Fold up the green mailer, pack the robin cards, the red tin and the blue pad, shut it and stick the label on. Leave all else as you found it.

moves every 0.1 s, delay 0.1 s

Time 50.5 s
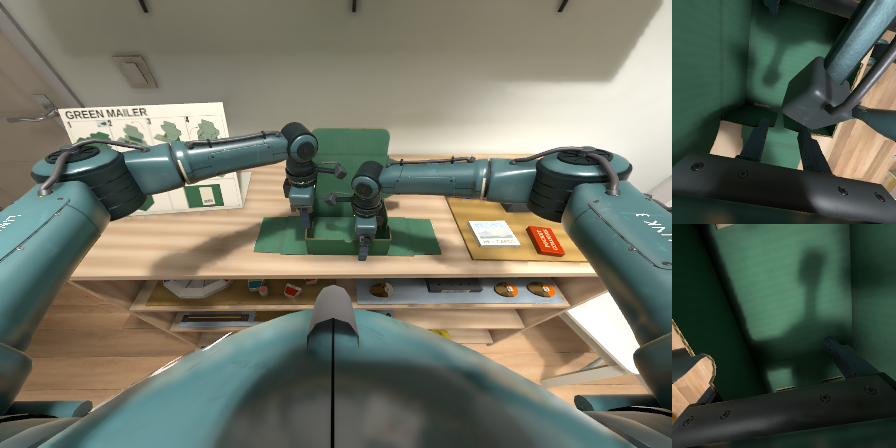C550 R518628345500600503505497600107e580551311 L480613351500600498497498400040e420550310 E499549

hold
R501494499e499494501
R501475500495499499500e501483502
R499458503498498500500
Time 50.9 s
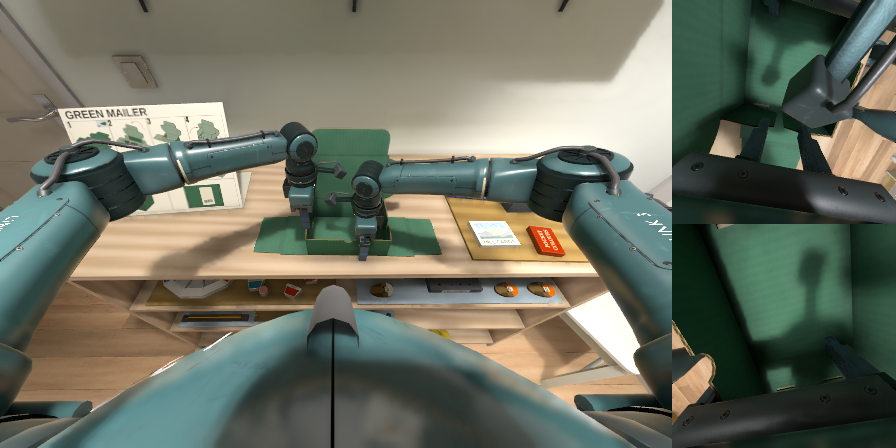C550 R518627344500600501505499600108e580549310 L480613350500600496498496400040e420549309 E499549

R500455502500499500460
R505464502500503500460
R510477502500508500460
R516488502500513500460
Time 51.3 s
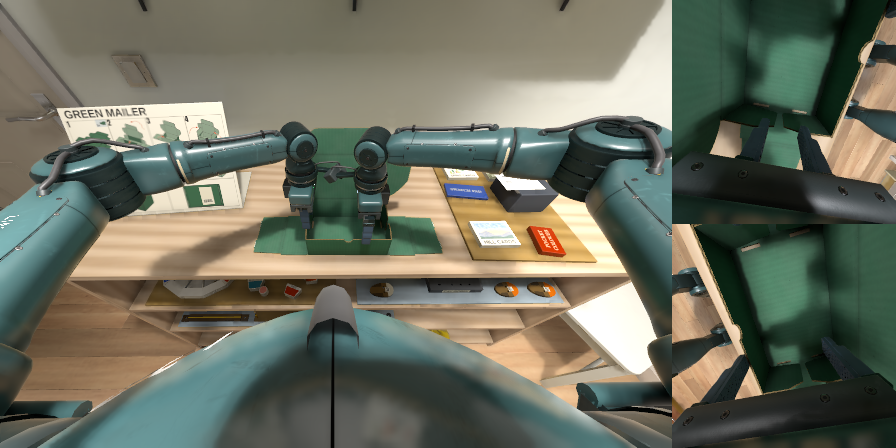C550 R519609345500600501505499600096e583541310 L480613350500600496498496400040e420549309 E499549

R520496502499516500460
R522499501499518500460
R522500501500518500460e516497493
R521500501500517500460e517496492
